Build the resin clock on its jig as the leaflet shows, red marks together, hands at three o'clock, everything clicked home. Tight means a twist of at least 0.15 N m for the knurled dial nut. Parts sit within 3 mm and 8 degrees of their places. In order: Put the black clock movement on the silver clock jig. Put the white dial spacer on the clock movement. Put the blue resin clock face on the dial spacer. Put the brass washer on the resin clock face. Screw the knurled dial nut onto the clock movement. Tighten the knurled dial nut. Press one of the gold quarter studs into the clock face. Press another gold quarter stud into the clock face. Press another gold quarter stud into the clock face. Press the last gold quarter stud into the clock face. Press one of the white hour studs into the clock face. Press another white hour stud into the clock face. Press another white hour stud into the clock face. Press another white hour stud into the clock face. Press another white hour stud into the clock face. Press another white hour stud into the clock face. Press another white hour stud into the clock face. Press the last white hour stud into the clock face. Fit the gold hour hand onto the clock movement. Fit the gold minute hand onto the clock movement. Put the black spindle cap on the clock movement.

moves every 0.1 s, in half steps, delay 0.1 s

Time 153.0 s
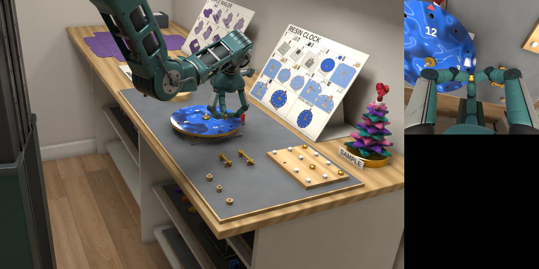C527 R517630550500600500525500403011t500486636i512507636m489507636e477578484

R394500535499474502500
R395504528500474500500
R411514520502476501500
R435522514502482501500
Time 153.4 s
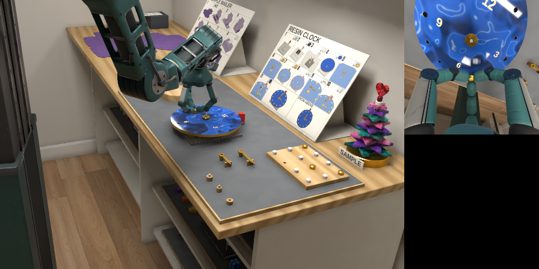C527 R495630557501600499543499410011t500486636i512507636m489507636e469580484

R465526505500490503500
R489524501
R502514501
Ri487491490m513491489
